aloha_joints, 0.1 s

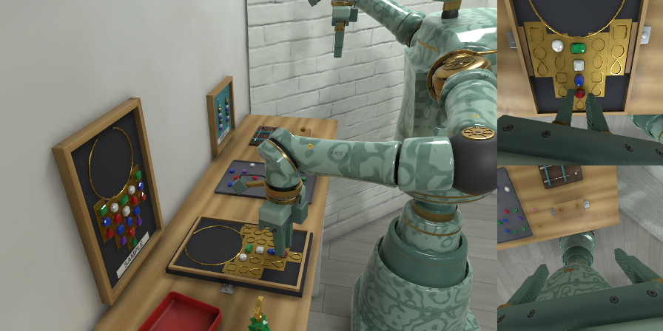R joints 125 32 -79 117 -101 126 -133, 333 -100 300, 0 0 -100, 0 -100 0, 110. L joints 75 86 -76 102 117 -100 31, 396 501 41, -1 0 -100, -27 -96 0, 20. Torso joints 324. Base. Camera 301 1080 558, 23 -84 -49, -97 -25 -4
[1.307, 1.501, -1.324, 1.781, 2.047, -1.738, 0.543, 0.18, 2.188, 0.550, -1.378, 2.038, -1.760, 2.192, -2.329, 1.00, 0.324, 0.000, 0.000, 0.000]

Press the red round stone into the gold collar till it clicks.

[1.306, 1.503, -1.324, 1.782, 2.046, -1.736, 0.542, 0.00, 2.188, 0.550, -1.378, 2.038, -1.760, 2.192, -2.329, 1.00, 0.324, 0.000, 0.000, 0.000]
